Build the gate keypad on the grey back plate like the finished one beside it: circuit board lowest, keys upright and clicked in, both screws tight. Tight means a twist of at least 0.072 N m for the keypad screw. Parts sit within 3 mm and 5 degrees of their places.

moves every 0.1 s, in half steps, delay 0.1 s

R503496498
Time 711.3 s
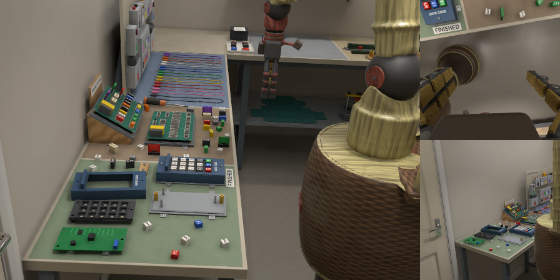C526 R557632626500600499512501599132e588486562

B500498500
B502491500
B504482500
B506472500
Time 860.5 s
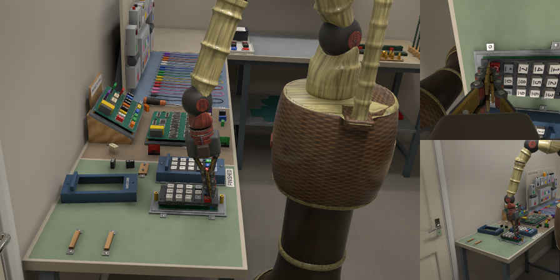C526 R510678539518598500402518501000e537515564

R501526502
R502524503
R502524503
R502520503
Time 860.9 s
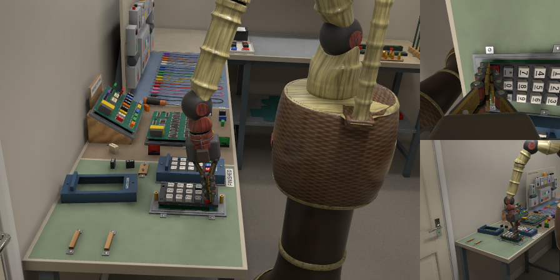C526 R510680539518598500402518501000e535517563

R502504503
R500484503
R488478504
R476476505
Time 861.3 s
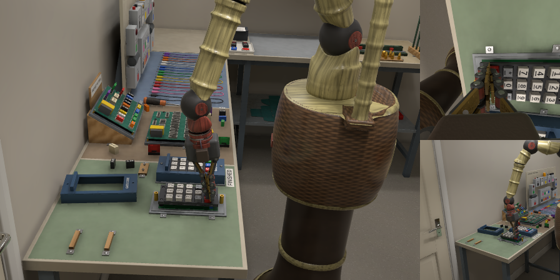C526 R510679538518598500402518501000e536517563

R472488505
R471498504
R481512501
R493520500
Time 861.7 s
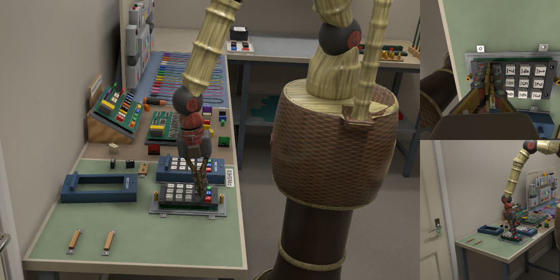C526 R504678539518598500402518501000e534517565

R503526500
R504526502
R505526504
R504522505
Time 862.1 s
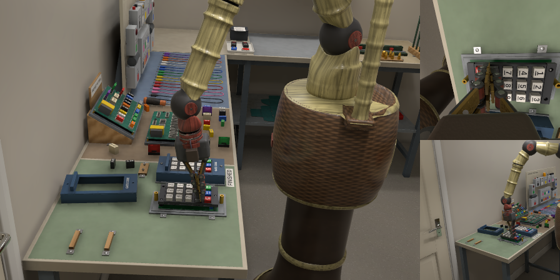C526 R503680539517598500402517501000e532519564

R504504505
R505486506
R504478516
R504476529
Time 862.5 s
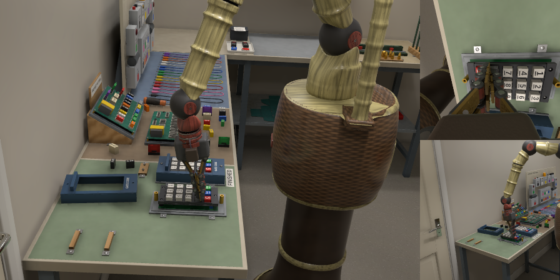C526 R503679539518598500402518501000e532519564

R508486539
R507498537
R504512522
R499522508
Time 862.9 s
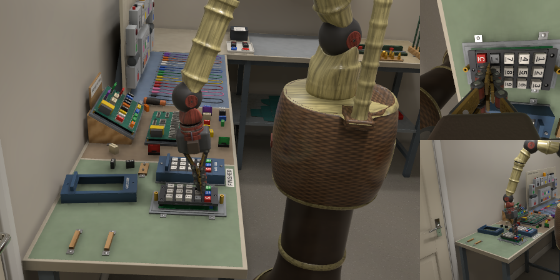C526 R503678546518598500402518501000e533516568

R501528502
R500526500
R500526500
R500522500
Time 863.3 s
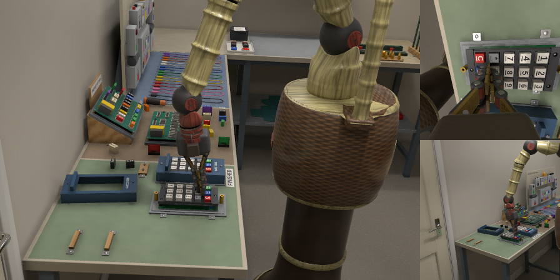C526 R503680546518598500402518501000e531518568

R501506502
R501486504
R501480514
R503478528
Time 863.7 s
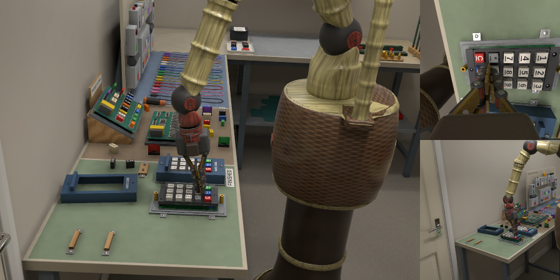C526 R503679546518598500402518501000e532518568

R508486539
R507496537
R505512524
R501522509
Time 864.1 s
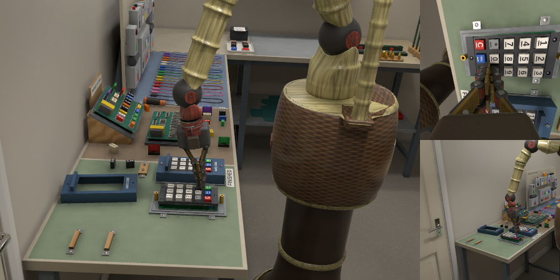C526 R503678553518598500402518501000e532515572

R501528502
R500526500
hold
R500522497
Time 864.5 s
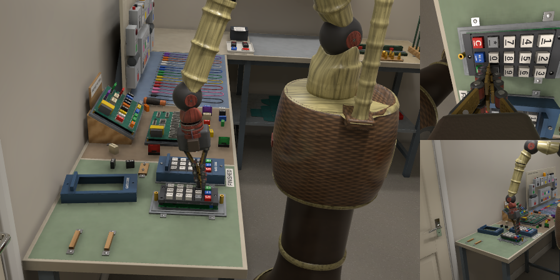C526 R504680553518598500402518501000e531517572

R500504497
R500486497
R500478497
R504480502
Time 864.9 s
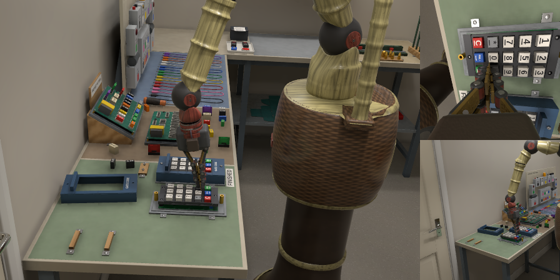C526 R503679553518598500402518501000e531517572

R509486506
hold
hold
hold
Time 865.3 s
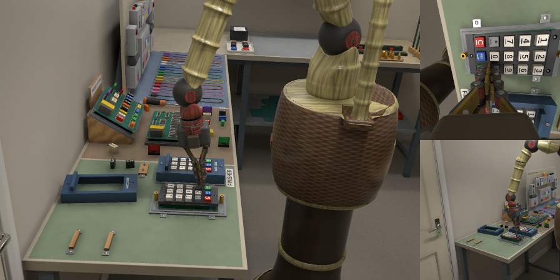C526 R503677553518598500402518501000e533515573

R500498500
hold
R500496503
R490494503
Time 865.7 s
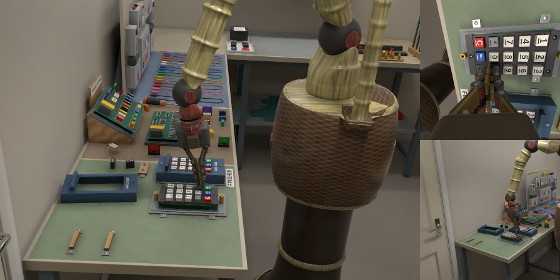C526 R503677553518598500402518501000e532515573

R477494502
R467498502
R467504502
R480514502
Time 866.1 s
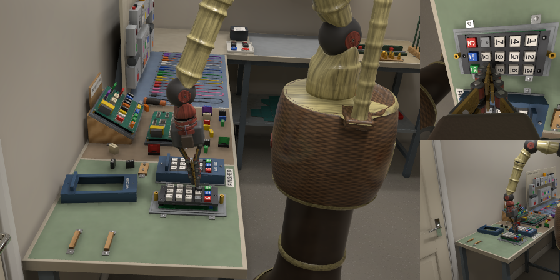C526 R498677553518598500402518501000e531516573

R494522502
R504526502
R504526502
R504526502
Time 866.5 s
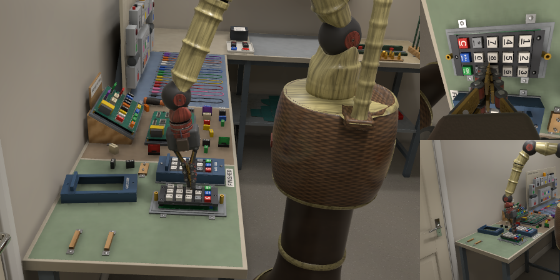C526 R496680553518598500402518501000e528519573

R504522502
R506506501
R504486499
R505480486
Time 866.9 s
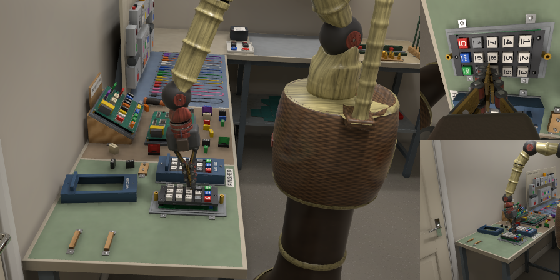C526 R496680553518598500402518501000e528519573

R504478475
R508488470
R505496469
R503512480
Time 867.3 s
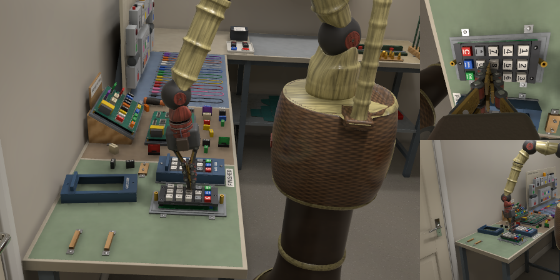C526 R496677548518598500402518501000e530517571

R501522494
R502526503
R502526503
R501526502
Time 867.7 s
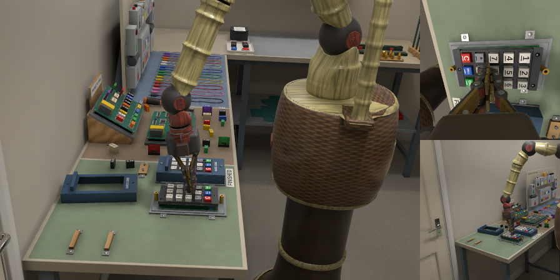C526 R496680546518598500402518501000e529520569

R501522502
R501506502
R503486500
R502480489
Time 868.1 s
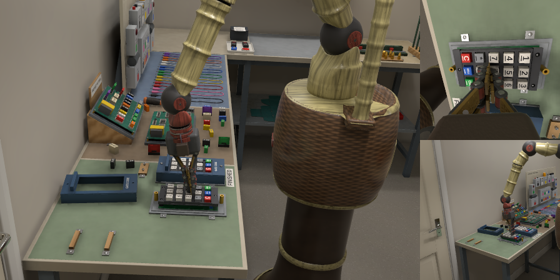C526 R496680546518598500402518501000e529521569

R502478476
R507486468
R505496469
R503510480
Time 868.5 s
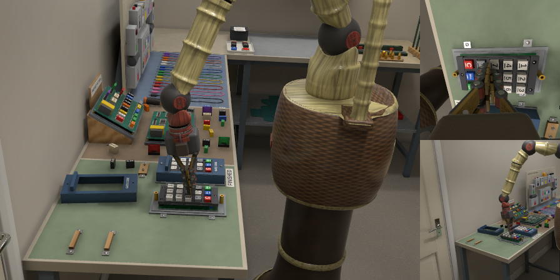C526 R496677541518598500402518501000e531518567

R501522494
R501526502
R500526503
R501526502
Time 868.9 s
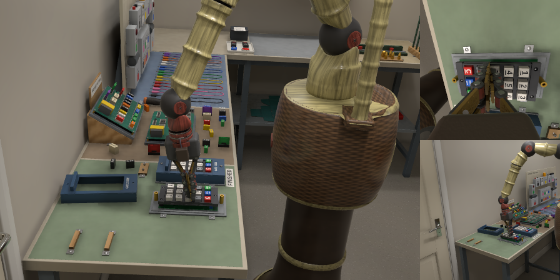C526 R496680539518598500402518501000e530521565

R501522502
R501506502
R498486501
R487480502
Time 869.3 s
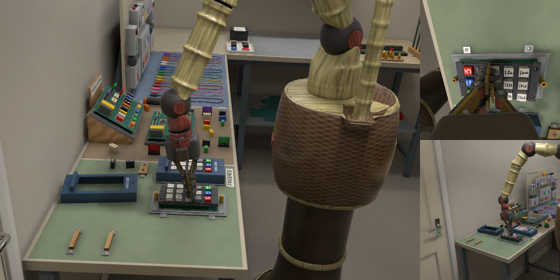C526 R496680539518598500402518501000e529522565

R475478503
R473486507
R474496504
R482512503
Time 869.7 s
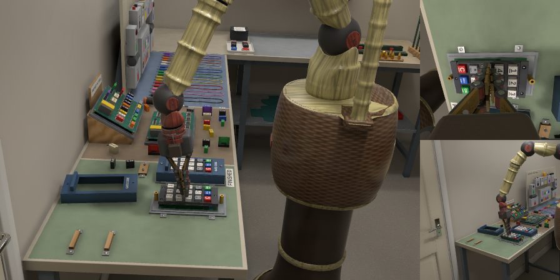C526 R491677539518598500402518501000e529520566

R494522502
R501526502
R504526502
R504526502
